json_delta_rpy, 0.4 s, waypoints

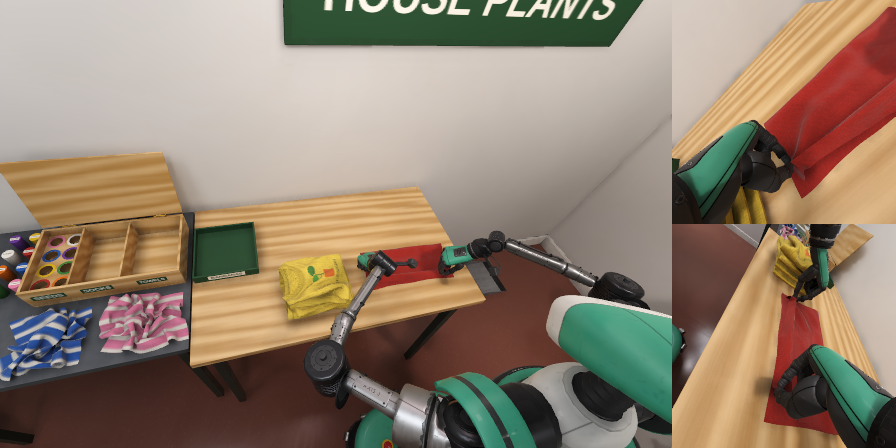R 513 -121 25, -1 -4 -100, 35 94 -4, 0, tips 16 40 122, 17 54 123, 7 45 63, -10 43 56, -22 41 51. L 558 159 25, -13 3 -99, -98 17 13, 0, tips 16 -42 123, 17 -55 124, 7 -45 63, -11 -43 56, -22 -42 51. Base. Camera 73 516 971, 60 -24 -76, -26 -96 10

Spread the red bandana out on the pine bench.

{"right": {"position": {"x": -0.4, "y": 1.1, "z": -2.0}, "rotation": {"roll": 0.0, "pitch": -0.1, "yaw": 0.0}, "thumb": {"thumb_x": 0.4, "thumb_y": 7.7, "thumb_z": -2.9}, "index": {"index_x": 1.2, "index_y": -7.9, "index_z": -3.0}, "middle": {"middle_x": -0.1, "middle_y": -0.8, "middle_z": 0.5}, "ring": {"ring_x": -0.1, "ring_y": 0.3, "ring_z": -0.3}, "little": {"little_x": 0.7, "little_y": -0.9, "little_z": 0.7}}, "left": {"position": {"x": -1.9, "y": 0.5, "z": -2.0}, "rotation": {"roll": 0.0, "pitch": -0.1, "yaw": 0.0}, "thumb": {"thumb_x": 0.9, "thumb_y": -8.7, "thumb_z": -3.0}, "index": {"index_x": 1.6, "index_y": 10.2, "index_z": -4.1}, "middle": {"middle_x": -0.1, "middle_y": 0.2, "middle_z": 0.7}, "ring": {"ring_x": -0.2, "ring_y": -0.3, "ring_z": -0.2}, "little": {"little_x": 0.4, "little_y": 0.0, "little_z": 0.0}}, "base": {"forward": 0.0, "left": 0.1, "turn_left": 0.0}}
